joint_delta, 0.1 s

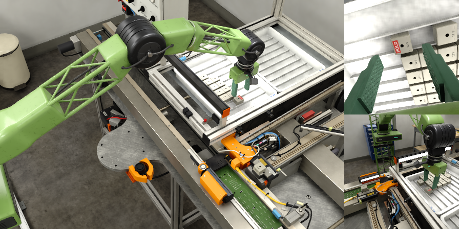R joints -2 63 55 0 63 -95, 1124 30 217, 0 0 -100, -99 -12 0, 58. Torso joints 788. Base. Camera 345 -884 1380, 30 59 -74, 89 -45 0

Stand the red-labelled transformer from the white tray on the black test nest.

R500503504501492501500 B500500500
